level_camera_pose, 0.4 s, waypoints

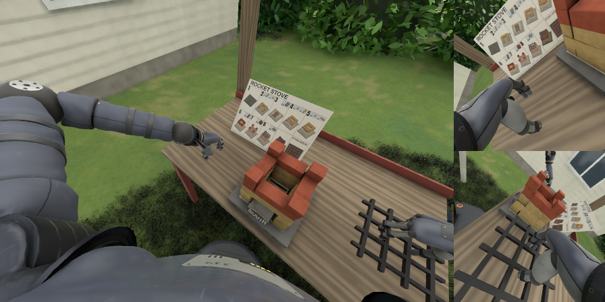R 480 491 49, 2 100 0, -78 1 63, 54, tips 15 11 125, 24 81 126, 6 81 126, -10 42 56, -22 42 51. L -63 542 400, -1 100 0, -67 -1 -74, 61, tips 15 -8 124, 23 -85 125, 6 -85 126, -10 -40 66, -22 -39 59. Base. Camera 1466, 0 80 60, 100 0 0
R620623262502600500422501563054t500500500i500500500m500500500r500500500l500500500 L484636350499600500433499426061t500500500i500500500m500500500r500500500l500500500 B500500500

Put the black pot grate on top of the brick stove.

R600601276501600500423501563039t504544486i498478496m500478493r500501499 L484636350499600500433499426062l500500499
